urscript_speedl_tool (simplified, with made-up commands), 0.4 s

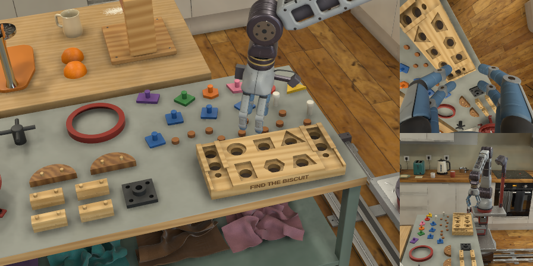R 83 889 1164, -9 100 1, -25 -1 -97, 48, tips 18 -34 147, 18 30 147, -18 30 147, -18 -30 147. Base. Camera 1126, -3 62 78, 100 5 0

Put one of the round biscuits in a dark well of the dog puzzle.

speedl(in_tool([-0.057, -0.201, 0.090, 0.03, -0.05, 0.34]), a=5)
rq_move(193)
set_thumb([0.000, 0.017, -0.005])
set_index([0.000, -0.021, -0.008])
set_middle([0.000, -0.021, -0.007])
set_ring([0.000, 0.021, -0.008])
set_base([0.000, 0.000, 0.000])
